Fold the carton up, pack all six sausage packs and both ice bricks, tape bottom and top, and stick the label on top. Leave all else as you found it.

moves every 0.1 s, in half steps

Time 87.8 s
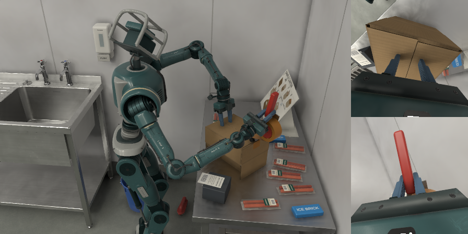C531 R605689582577457547558519421022e494736537 L562737631514598483580498559050e527661706

hold
R506506498
R503508501496500498500 L502516503501500504464
R481502532487500492500 L506498508498502508500
R453496570475500483500 L512480514496504515500
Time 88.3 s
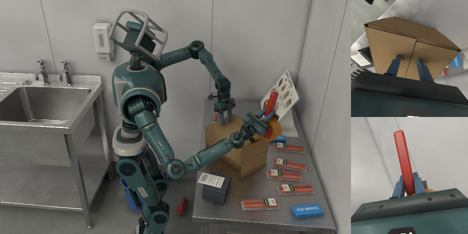C531 R603689584576456548559515421022e493737538 L563737632512598484581499559039e527662706

R437496593470500479500 L530470528493506522500
R433500595470502479500 L552474545492508527500
R434506596470500479500 L562490553491508533500
R434510596470500479500 L558506551491508533500
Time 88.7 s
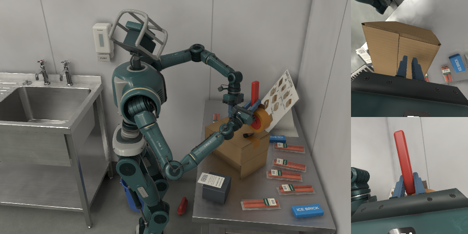C531 R589687603570456556558489419022e491739538 L572732640492597478582519554014e528668708

R433516595471500481500 L538520535491508533500
R433520595472500483500 L517528518493508529500
R435524594472498483500 L506532506495506518500
R435528594473498484500e505498497 L503530501e503516486
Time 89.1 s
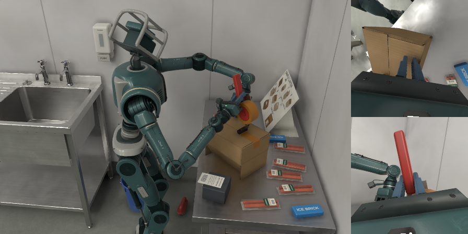C531 R575688623563459565554462424022e491738538 L577735645472592473579538548013e530678700

R437530593476498485500e520486494 L502538499e501510497
R439534593476500485500e531478496 L502542499
R442536589476500485500e535476503 L500544500
R443540588476498485500e538482513
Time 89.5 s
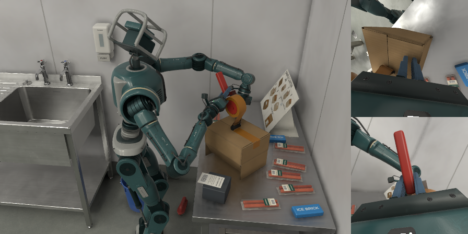C531 R560692642558464573545440434022e498733537 L577736645472592472579538547011e530677700

R443542588476498485500e538488525
R445544587477500487500e539492537
R447546586478500488500e534498544
R447548583477500487500e532500551
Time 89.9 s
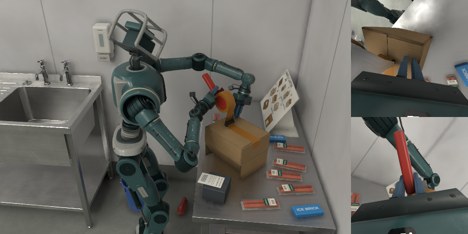C531 R547700660553472580534421449022e507729543 L577736645472592472579538547011e530677700

R449550582477500487500e528504556
R451552578478498488500e525504560
R452552575478498488500e537486562
R455552573479500487500e549466566
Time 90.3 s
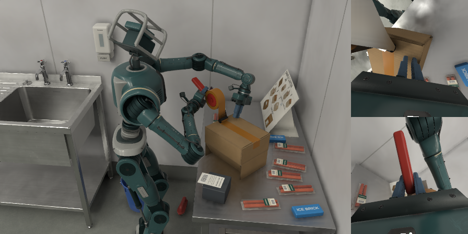C531 R536710676550482585522408467022e515726555 L577736645472592473579538547011e530677700

R458548567479500487500e548460572
R466546557481500489500e538460568
R481550537483500489500e524470551
R495554518484500487500e512482526
